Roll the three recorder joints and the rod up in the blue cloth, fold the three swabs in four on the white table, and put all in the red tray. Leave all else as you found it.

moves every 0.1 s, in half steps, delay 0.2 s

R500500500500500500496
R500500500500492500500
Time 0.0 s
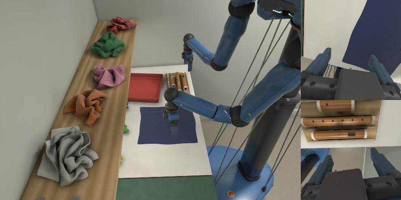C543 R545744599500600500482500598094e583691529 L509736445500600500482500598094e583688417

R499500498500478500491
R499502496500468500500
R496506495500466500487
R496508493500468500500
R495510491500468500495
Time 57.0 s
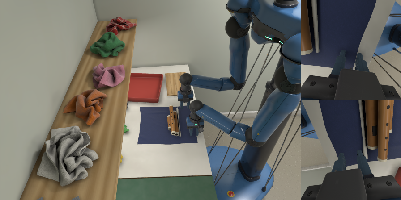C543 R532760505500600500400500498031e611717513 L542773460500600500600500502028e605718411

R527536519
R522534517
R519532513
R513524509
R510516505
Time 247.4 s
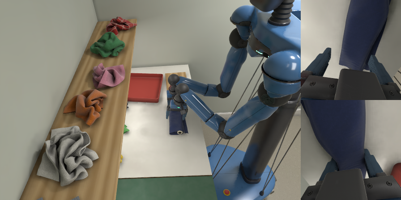C543 R515774524500600500400500498061e592736516 L514760483483598499598517502094e579729432

L504512501499500496500
L508526500500500492500
L508534500502500491500
L508540500502500491500
L504538501501500489500
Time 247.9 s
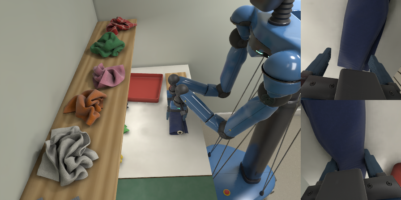C543 R515774524500600500400500498061e592736516 L515764483487599499599513502094e579730431

L502534499500500487500
L498528501500500487500
L498520501500500487500
L500510500
L499502498499500498500
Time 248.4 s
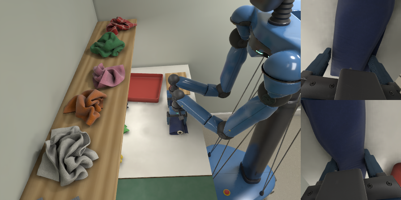C543 R515774524500600500400500498061e592736516 L516773483496600500600504502094e577729431

hold
L500498500500500500496
hold
L498500501
hold
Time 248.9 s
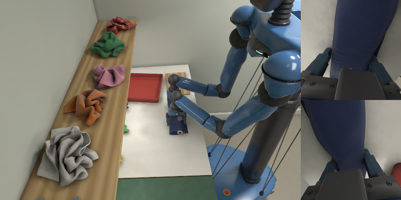C543 R515774524500600500400500498061e592736516 L516774483500600500600500502094e576728432

hold
L500500500500500500496
hold
L500500500500500500496
hold
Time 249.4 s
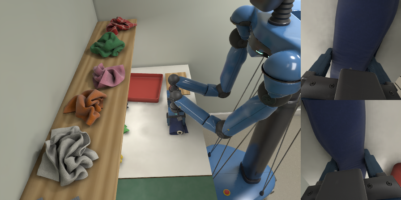C543 R515774524500600500400500498061e592736516 L516774483500600500600500502086e576728432

L500500500500500500496
hold
hold
L498500501500500500496
hold
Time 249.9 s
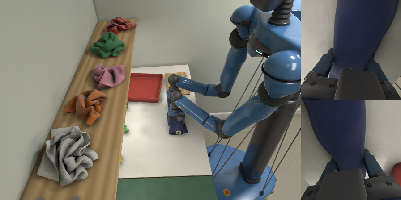C543 R515774524500600500400500499061e592736516 L516774483500600500600500502078e576728432

hold
L500498500500500500496
hold
L498500501500500500497
hold
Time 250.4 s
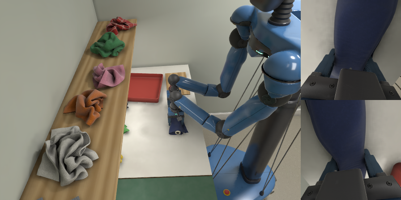C543 R515774524500600500400500499061e592736516 L516774483500600500600500501071e575728432

hold
L500500500500500500497
hold
L498500501500498500496
hold
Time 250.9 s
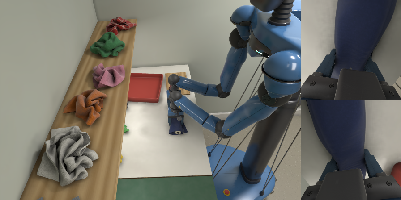C543 R515774524500600500400500499061e592736516 L515774483500600500600500501066e575728432

L500500500501500502496
hold
hold
hold
hold
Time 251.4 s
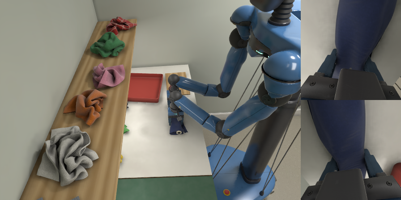C543 R515774524500600500400500499061e592736516 L515774483500600500600500502064e575728432

hold
hold
hold
R498496499500500506500 L498496499500500506500
R496492495500500513500 L494490495500500513500
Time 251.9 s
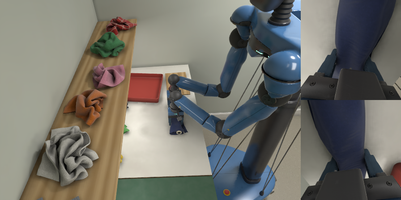C543 R515774524500600500400500499061e592736516 L515774483500600500600500502063e575728432

R494484493500500515500 L494484493498500515500
R491476492500498515496 L491476492500500515500
R489476491498498515496 L489474491500500515500
R486478489499500517500 L486478489499500517496
R484480488500500521496 L485480490500500521500
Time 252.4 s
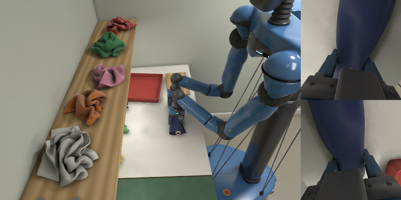C543 R513770523488599500401488498057e596736516 L514770481488599500599512502060e579730430

R481482487500500527500 L482482489499500525500
R479484485500500529496 L477484486498500530500
R475484486500500527500 L477484484500500527496
R485490492498500515496 L485492490500500515500
R495498497499500504500 L495498497499500504496
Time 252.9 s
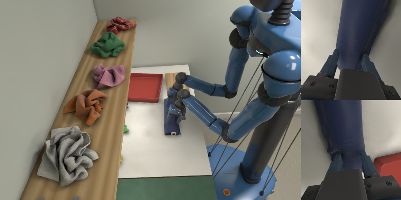C543 R509766519468595500405468498046e603736515 L509766479468595499595532502057e584732427

R498502501500500500496
R500500500500500500500 L501500502500500500496
R502498499500500500496
R502500499 L500500500500500500496
R500500500500500500496
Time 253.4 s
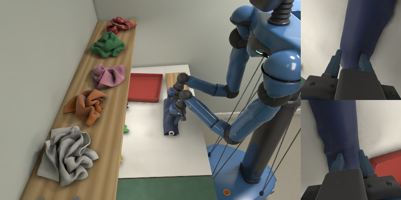C543 R506765518462592499408462499038e604736515 L507765477462592499592538501045e585732425

L500500500500500500496
R500498500500500500496
L500500500500500500496
R500500500500500500496
L500498500500500500496
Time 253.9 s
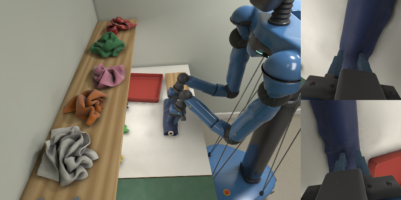C543 R507764518462593499407462499026e604736515 L507765477462592499592538501038e585732425

R500500500500500500496
L500500500500500500496
R502500499500500500496
L502500499500500500496
R500498500500500500496
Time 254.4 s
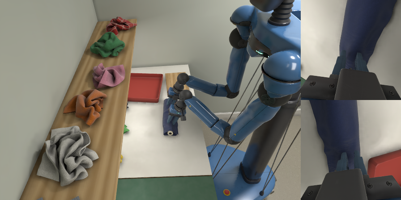C543 R506765518462593499407462499018e604736515 L507764478462592499592538501026e585732425

L500500500500500500496
R500500500500500500497
L500498500500500500496
R500500500500500500497
L500500500500500500497
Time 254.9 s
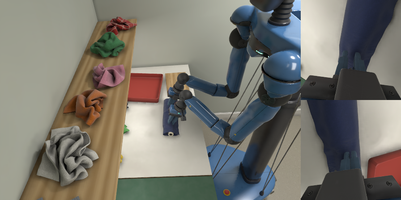C543 R507764518462593499408462499005e604736515 L507765477462592499592538501018e585732425

hold
L500500500500500500497
hold
L500500500500500500497
R500496500499500498515 L500496500499500498510
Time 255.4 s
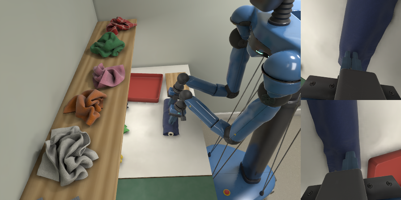C543 R507765518462593499407462499000e604736515 L507765477462592499592538501005e585732425

R502488501500500494500 L501488502501500496500
R503482503500500492530 L499482504502500491530
R502480506500500492500 L497480505501500489500
R502484508502500491540 L497482505501500489531
R502492508501500489500 L498492507500500492500
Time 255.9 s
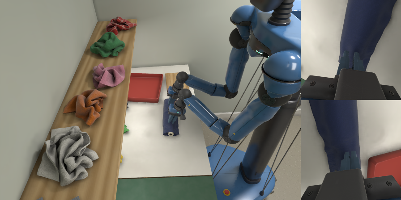C543 R507762519466594499406466499019e600736516 L507762478466594499594534502027e582731428

R503498510499500490532 L497500509500500492529
R503504512500500492500 L495504512502500491500
R501504510502500491529 L495502510502500491530
R502502508502500491500 L496502507499500490500
R502502506500500492500 L497502505500500492500
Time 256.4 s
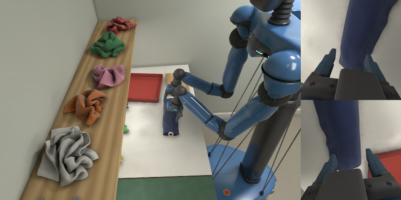C543 R508761521474597499403474499072e596736516 L506761480474597500597526502073e578730430

hold
R500504500499500498500 L502504499499500498500
R502514499500500494500 L502514499500500494500
R500526500501500489500 L500526500501500489500
R500536500501500489500 L498536501501500489500
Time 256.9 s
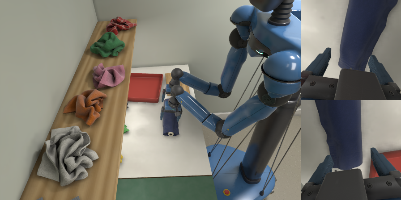C543 R508762523480598499402480499094e593736516 L505762481480598500598520502094e575728432

R500538500500500487500 L496538501501500489500
R498536499500500485500 L496536499500500485500
R496532499500500485500 L498530499499500484500
R496526499500500485500 L498524501500500485500
R496516501500500487500 L498516501500500487500
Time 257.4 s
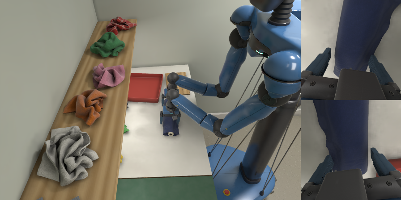C543 R508771522491600500400491498094e589735516 L505771481491600500600509502094e572727433

hold
R500500500
hold
hold
L500500500
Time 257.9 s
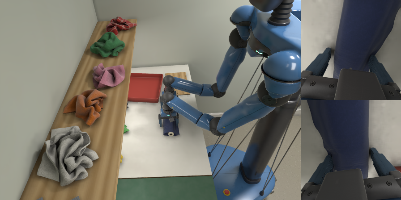C543 R507775523500600500400500499094e585735517 L504775482500600500600500502094e568725434

R500500500500500500496 L498500501500500500496
R498500499
R496498499 L496500499
R496498499 L496500499
R496500499 L494498500500500500496
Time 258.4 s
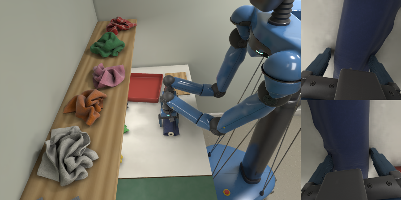C543 R507775522500600500400500499094e585735517 L504775482500600500600500502094e568725434

R494500500500500500496
L498500501500500500496
R498500501500500500496
L500500500500500500496
R500498500500500500496
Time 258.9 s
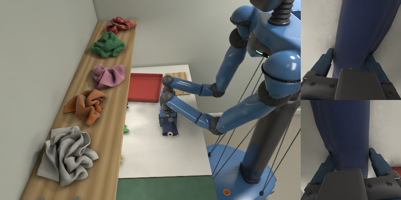C543 R505775522500600500400500499086e583734517 L503775481500600500600500502082e567724435

L498500501500500500496
R498500501500500500496
L500498500500500500496
R500500500500500500496
L500500500501500502496
